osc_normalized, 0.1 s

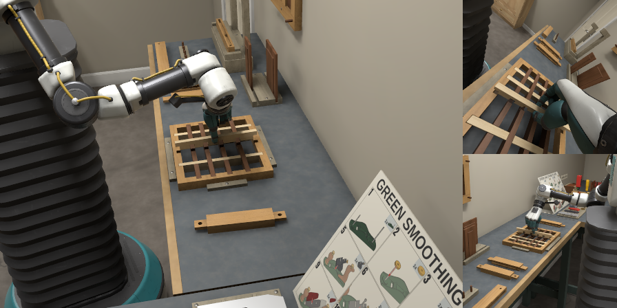R 417 -341 56, 3 2 -100, 27 96 2, 1, tips 15 35 124, 16 57 125, 7 45 63, -10 43 56, -21 40 53. Base. Camera -5 -1480 797, 32 77 -55, 91 -41 -5

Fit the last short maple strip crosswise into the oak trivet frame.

[0.005, -0.003, -0.005, -0.011, 0.008, -0.014, 0.99, 0.000, 0.000, 0.000, 0.000, 0.000, 0.000, 0.000, 0.000, 0.000, 0.000, 0.000, 0.000, 0.000, 0.000, 0.000, 0.000, 0.000, 0.000]
